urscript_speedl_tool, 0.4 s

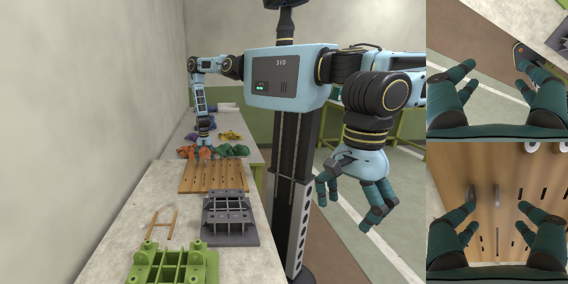R -64 519 1143, 0 100 -1, 100 0 -1, 63, tips 18 -40 131, 19 40 131, -19 40 131, -19 -40 131. L 253 271 339, 0 100 0, -48 0 88, 63, tips 19 39 131, 19 -40 131, -19 -40 131, -19 40 131. Base. Camera 583, -1 35 94, 100 3 0

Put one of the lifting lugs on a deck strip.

speedl(in_tool([-0.002, 0.001, 0.032, 0.00, 0.00, 0.00]), a=5) # right
rq_move(167) # right
set_thumb([0.000, 0.032, 0.000]) # right
set_index([0.000, -0.030, 0.000]) # right
set_middle([0.000, -0.030, 0.000]) # right
set_ring([0.000, 0.030, 0.000]) # right
speedl(in_tool([0.000, 0.000, 0.000, 0.00, 0.00, 0.00]), a=5) # left
rq_move(112) # left
set_thumb([0.000, 0.000, 0.000]) # left
set_index([0.000, 0.000, 0.000]) # left
set_middle([0.000, 0.000, 0.000]) # left
set_ring([0.000, 0.000, 0.000]) # left
set_base([0.000, 0.000, 0.000])
